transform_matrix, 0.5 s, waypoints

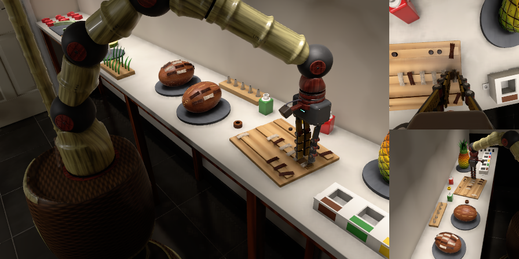R 597 -373 905, 0 -3 -100, 0 -100 3, 22. Base. Camera 48 -921 1510, 30 77 -55, 90 -43 -11
matrix: 1.000 0.001 0.004 0.597 0.001 -1.000 -0.031 -0.373 0.004 0.031 -1.000 0.905; gripper: 0.022
base: 0.000 0.000 0.000

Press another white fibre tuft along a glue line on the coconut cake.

matrix: 1.000 0.002 0.009 0.596 0.002 -1.000 -0.026 -0.373 0.009 0.026 -1.000 0.891; gripper: 0.023
